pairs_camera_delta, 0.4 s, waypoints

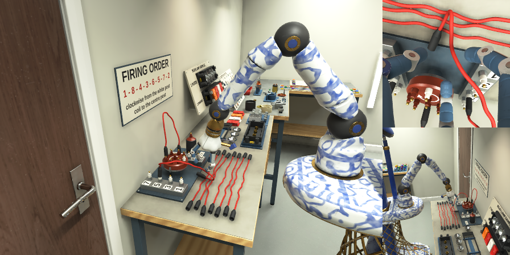R 55 147 1041, -18 83 53, -64 30 -70, 53, tips 0 -35 146, 30 17 146, -30 17 147. Base. Camera 623, -3 -93 -37

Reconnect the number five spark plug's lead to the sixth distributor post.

position x=-13 y=+56 z=+40 rotation rx=-0.1 ry=+0.0 rz=+0.3 grip=-1 thumb thumb_x=+0 thumb_y=+1 thumb_z=+0 index index_x=+0 index_y=+0 index_z=+0 middle middle_x=+0 middle_y=+0 middle_z=+0 | base forward=+0 left=+0 turn_left=+0.0
